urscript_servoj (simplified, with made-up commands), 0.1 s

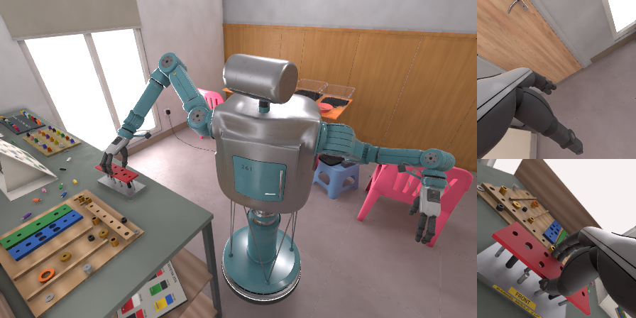R joints 59 143 -96 121 30 15 64, 242 -593 93, 23 -7 -97, 95 -18 24, 47, tips 15 18 124, 23 79 126, 6 81 126. L joints -42 19 88 124 90 -88 -37, 145 540 50, 0 0 -100, -100 0 0, 96, tips 15 12 123, 21 -106 124, 4 -106 125. Torso joints 217. Base. Camera 832 165 676, -78 -28 -56, -33 94 -1
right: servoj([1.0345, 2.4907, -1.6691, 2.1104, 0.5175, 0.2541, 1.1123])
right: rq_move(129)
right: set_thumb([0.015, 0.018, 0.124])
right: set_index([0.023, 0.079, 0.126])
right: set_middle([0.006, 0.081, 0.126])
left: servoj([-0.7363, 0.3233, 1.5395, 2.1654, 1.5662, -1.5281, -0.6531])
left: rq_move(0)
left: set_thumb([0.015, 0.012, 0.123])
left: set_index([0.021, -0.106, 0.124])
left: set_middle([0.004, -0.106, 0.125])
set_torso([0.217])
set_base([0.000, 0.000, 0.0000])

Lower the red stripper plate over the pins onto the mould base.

right: servoj([1.0545, 2.4795, -1.6858, 2.1081, 0.5146, 0.2424, 1.0998])
right: rq_move(167)
right: set_thumb([0.016, 0.041, 0.119])
right: set_index([0.022, 0.069, 0.124])
right: set_middle([0.006, 0.067, 0.122])
set_base([0.000, 0.000, -0.0001])
